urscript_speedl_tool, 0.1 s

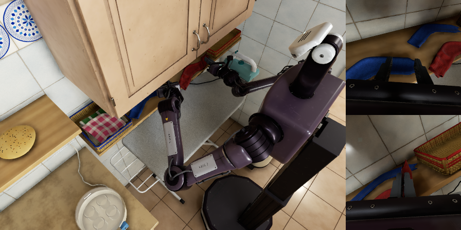R 181 942 1067, -53 10 84, 81 35 46, 3. L -60 911 848, -26 50 83, 96 0 29, 44. Base. Camera 2140, -1 81 58, 100 2 0

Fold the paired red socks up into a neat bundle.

speedl(in_tool([0.006, -0.048, 0.000, 0.02, 0.01, -0.63]), a=5) # right
rq_move(255) # right
speedl(in_tool([0.000, 0.000, 0.000, 0.00, 0.00, 0.00]), a=5) # left
rq_move(152) # left
set_base([0.000, 0.000, 0.00])
